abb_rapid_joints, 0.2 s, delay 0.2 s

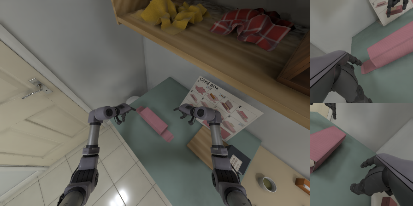R joints 21 15 83 -141 72 142, 569 -194 91, 4 4 -100, 81 59 5, 26, tips 27 34 126, 26 108 123, 5 42 69, -11 38 61, -27 36 55. L joints 21 15 83 -141 73 142, 571 192 94, 4 -4 -100, -81 58 -5, 72, tips 15 12 123, 26 -105 125, 5 -44 74, -11 -40 66, -27 -38 59. Torso joints 566. Base. Head 0 57. Camera 230 0 786, 54 0 -84, 0 -100 0
T_ROB_R: MoveAbsJ [20.5,15.4,83.3,-140.5,72.4,141.6], vmax, fine, tool0;
T_ROB_R: g_MoveTo 25.9;
T_ROB_R: Set_thumb [26.5,33.7,125.9];
T_ROB_R: Set_index [26.2,107.6,123.5];
T_ROB_R: Set_middle [5.0,41.6,69.2];
T_ROB_R: Set_ring [-11.2,38.1,61.3];
T_ROB_R: Set_little [-26.9,36.4,55.3];
T_ROB_L: MoveAbsJ [20.8,15.1,83.4,-140.8,72.6,142.0], vmax, fine, tool0;
T_ROB_L: g_MoveTo 71.7;
T_ROB_L: Set_thumb [14.8,12.5,122.9];
T_ROB_L: Set_index [25.8,-104.8,124.7];
T_ROB_L: Set_middle [5.0,-43.7,74.0];
T_ROB_L: Set_ring [-11.3,-39.9,65.8];
T_ROB_L: Set_little [-27.1,-37.8,59.1];
Set_torso [566.4];
Set_base [0.0,0.0,0.0];
Set_head [-0.1,57.3];

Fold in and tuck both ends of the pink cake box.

T_ROB_R: g_MoveTo 71.6;
T_ROB_R: Set_thumb [15.5,-12.6,122.7];
T_ROB_R: Set_index [26.1,104.7,124.8];
T_ROB_R: Set_middle [5.0,43.0,74.0];
T_ROB_R: Set_ring [-11.2,39.6,65.7];
T_ROB_R: Set_little [-26.9,37.5,59.4];
T_ROB_L: g_MoveTo 71.3;
T_ROB_L: Set_thumb [14.9,12.5,123.0];
T_ROB_L: Set_index [25.8,-104.7,124.8];
T_ROB_L: Set_middle [5.0,-43.9,73.7];
T_ROB_L: Set_ring [-11.4,-39.9,65.9];
T_ROB_L: Set_little [-27.1,-37.8,59.2];
Set_base [0.0,0.1,0.0];
